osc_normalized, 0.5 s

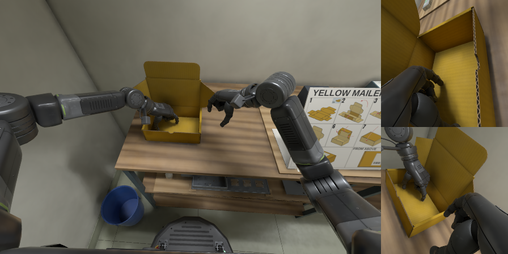R 461 -81 982, -4 23 -97, 82 56 10, 39, tips 15 9 125, 15 84 125, 6 44 74, -10 40 66, -21 39 60. L 530 122 836, 0 1 -100, -46 89 0, 52, tips 15 -2 124, 15 -95 125, 6 -43 74, -10 -40 66, -21 -39 60. Base. Head 2 50. Camera 78 -1 1403, 62 2 -79, 3 -100 0

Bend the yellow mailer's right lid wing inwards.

[0.006, 0.023, 0.006, 0.000, 0.000, 0.000, 0.18, 0.000, 0.000, 0.000, 0.000, 0.000, 0.000, 0.000, 0.000, 0.000, 0.000, 0.000, 0.000, 0.000, 0.000, 0.000, -0.002, 0.001, -0.006, 0.000, 0.000, 0.000, 0.09, 0.008, -0.112, 0.018, 0.001, 0.075, 0.005, 0.000, 0.000, 0.000, 0.000, 0.000, 0.000, 0.000, 0.000, 0.000, 0.000, 0.000, 0.000, 0.000, 0.000]
